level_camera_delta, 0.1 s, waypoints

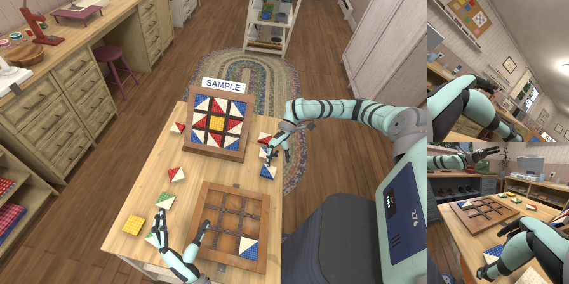R 254 633 431, 17 78 -60, -96 0 -26, 44, tips 12 0 105, 13 78 106, 6 36 63. L -49 451 157, 17 -14 98, 95 29 -12, 81, tips 13 10 103, 18 -89 104, 3 -89 105. Base. Camera 705, 2 77 64, 100 -3 0

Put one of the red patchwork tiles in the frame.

R505500531501511500499t500501500i500500500m500500500 L499500499500500500500 B501500499
